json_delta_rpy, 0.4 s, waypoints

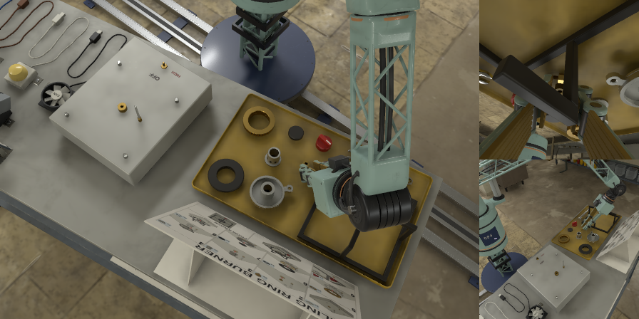R 548 565 815, -32 -48 -82, 83 -56 0, 21. Camera 1026 701 1833, -34 -26 -90, -64 77 2

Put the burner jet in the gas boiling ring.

{"arm": {"position": {"x": 1.4, "y": -2.3, "z": 10.0}, "rotation": {"roll": 0.1, "pitch": 0.0, "yaw": 0.0}, "grip": 0.00}}
